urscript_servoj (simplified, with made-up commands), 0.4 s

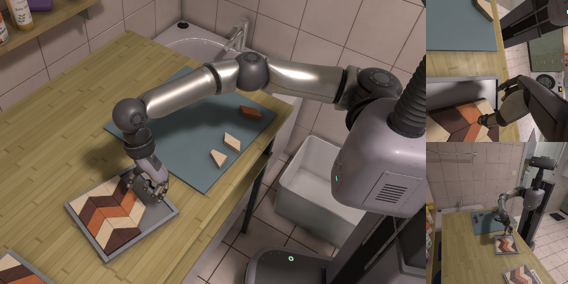R joints 90 7 88 55 -64 -89 -135, 534 81 861, 32 27 -91, -95 10 -31, 41, tips 13 3 105, 12 76 106, 5 37 62, -8 34 54. Torso joints 686. Base. Camera 350 564 1618, 6 -66 -75, -98 -18 8
servoj([1.5790, 0.1143, 1.5388, 0.9526, -1.1160, -1.5533, -2.3553])
rq_move(126)
set_thumb([0.013, 0.003, 0.105])
set_index([0.012, 0.076, 0.106])
set_middle([0.005, 0.037, 0.062])
set_ring([-0.008, 0.034, 0.054])
set_torso([0.686])
set_base([0.000, 0.000, 0.0000])

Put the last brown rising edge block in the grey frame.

servoj([1.5640, 0.4741, 1.5766, 1.2223, -1.0790, -1.6029, -2.2989])
rq_move(125)
set_ring([-0.008, 0.034, 0.055])
